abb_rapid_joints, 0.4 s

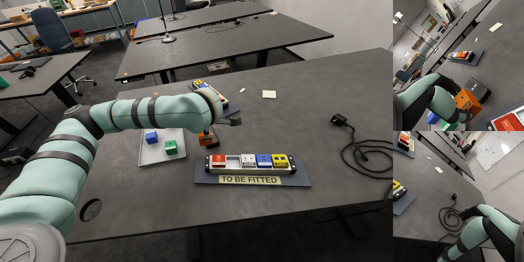R joints 107 94 -84 131 -133 76 -132, 516 -258 179, 0 0 -100, 100 0 0, 81, tips 13 -10 103, 18 89 104, 3 90 105. L joints 79 62 -54 125 103 -139 156, 529 202 123, 0 0 -100, -84 -55 0, 36, tips 13 -12 105, 18 -60 105, 3 -60 105. Torso joints 120. Base. Camera 231 39 500, 57 37 -73, 42 -90 -13
T_ROB_R: MoveAbsJ [107.0,94.2,-83.5,130.9,-133.3,76.0,-131.7], vmax, fine, tool0;
T_ROB_R: g_MoveTo 80.6;
T_ROB_R: Set_thumb [12.6,-10.3,103.3];
T_ROB_R: Set_index [17.8,89.0,104.3];
T_ROB_R: Set_middle [3.4,89.6,105.3];
T_ROB_L: MoveAbsJ [78.7,62.2,-53.7,124.7,102.5,-139.2,155.8], vmax, fine, tool0;
T_ROB_L: g_MoveTo 35.6;
T_ROB_L: Set_thumb [12.6,-12.0,104.7];
T_ROB_L: Set_index [17.6,-59.9,105.2];
T_ROB_L: Set_middle [3.3,-60.4,105.0];
Set_torso [119.9];
Set_base [0.0,0.0,0.0];

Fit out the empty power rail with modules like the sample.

T_ROB_R: MoveAbsJ [107.1,94.3,-83.4,131.0,-133.2,76.1,-131.8], vmax, fine, tool0;
T_ROB_L: MoveAbsJ [87.7,52.4,-64.6,125.1,100.5,-135.9,157.9], vmax, fine, tool0;
T_ROB_L: g_MoveTo 20.8;
T_ROB_L: Set_thumb [14.8,-43.5,95.6];
T_ROB_L: Set_index [16.9,-38.8,98.4];
T_ROB_L: Set_middle [3.6,-49.5,101.4];
Set_base [0.1,-0.1,0.0];
